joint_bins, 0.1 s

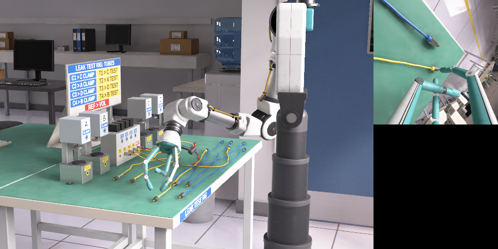R joints 9 7 -45 110 35 -75 -34, 410 185 34, 8 67 -74, 8 74 67, 49, tips 0 53 154, 17 10 199, -17 10 200. Torso joints 467. Base. Camera -21 1854 562, 19 -96 -18, -98 -20 0

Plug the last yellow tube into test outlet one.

128 128 128 125 130 130 126 71 128 128 128 128 128 128 128 128 128 128 128 128 128
